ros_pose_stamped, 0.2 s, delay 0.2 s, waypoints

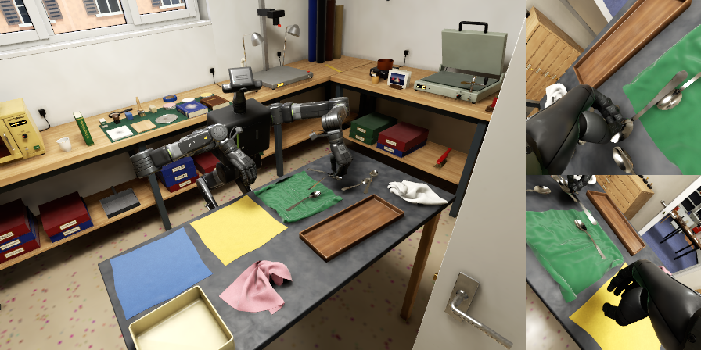R 385 -195 116, 0 0 -100, 94 33 0, 21, tips 15 29 124, 21 64 125, 4 65 125, -12 65 121, -28 66 110. L 562 138 81, -21 4 -98, -97 15 21, 0, tips 17 -42 123, 24 -53 125, 6 -53 124, -11 -43 56, -22 -42 51. Base. Camera 1319 -738 823, -70 46 -54, 59 80 -8
right_pose: {position: {x: 0.3854, y: -0.1953, z: 0.1158}, orientation: {x: -0.578, y: -0.816, z: 0.000, w: 0.001}}
right_gripper: {position: 0.0205}
right_thumb: {thumb_x: 0.0151, thumb_y: 0.0289, thumb_z: 0.1239}
right_index: {index_x: 0.0209, index_y: 0.0641, index_z: 0.1250}
right_middle: {middle_x: 0.0041, middle_y: 0.0647, middle_z: 0.1253}
right_ring: {ring_x: -0.0123, ring_y: 0.0647, ring_z: 0.1212}
right_little: {little_x: -0.0279, little_y: 0.0664, little_z: 0.1095}
left_pose: {position: {x: 0.5625, y: 0.1376, z: 0.0813}, orientation: {x: 0.648, y: -0.754, z: -0.083, w: 0.069}}
left_gripper: {position: 0.0000}
left_thumb: {thumb_x: 0.0170, thumb_y: -0.0421, thumb_z: 0.1227}
left_index: {index_x: 0.0242, index_y: -0.0532, index_z: 0.1252}
left_middle: {middle_x: 0.0062, middle_y: -0.0530, middle_z: 0.1245}
left_ring: {ring_x: -0.0105, ring_y: -0.0428, ring_z: 0.0562}
left_little: {little_x: -0.0219, little_y: -0.0416, little_z: 0.0512}
base: {forward: 0.0000, left: 0.0000, turn_left: 0.000}

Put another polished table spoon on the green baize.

right_pose: {position: {x: 0.3853, y: -0.1947, z: 0.1159}, orientation: {x: -0.577, y: -0.817, z: -0.002, w: 0.003}}
right_gripper: {position: 0.0213}
right_thumb: {thumb_x: 0.0150, thumb_y: 0.0290, thumb_z: 0.1239}
right_index: {index_x: 0.0209, index_y: 0.0646, index_z: 0.1250}
right_middle: {middle_x: 0.0041, middle_y: 0.0650, middle_z: 0.1253}
right_little: {little_x: -0.0278, little_y: 0.0664, little_z: 0.1092}
left_pose: {position: {x: 0.5642, y: 0.0670, z: 0.0763}, orientation: {x: 0.649, y: -0.753, z: -0.084, w: 0.072}}
left_gripper: {position: 0.0009}
left_thumb: {thumb_x: 0.0200, thumb_y: -0.0591, thumb_z: 0.1147}
left_index: {index_x: 0.0212, index_y: -0.0412, index_z: 0.1202}
left_middle: {middle_x: 0.0054, middle_y: -0.0482, middle_z: 0.1219}
left_ring: {ring_x: -0.0108, ring_y: -0.0431, ring_z: 0.0561}
left_little: {little_x: -0.0211, little_y: -0.0408, little_z: 0.0521}
base: {forward: 0.0005, left: 0.0001, turn_left: 0.000}
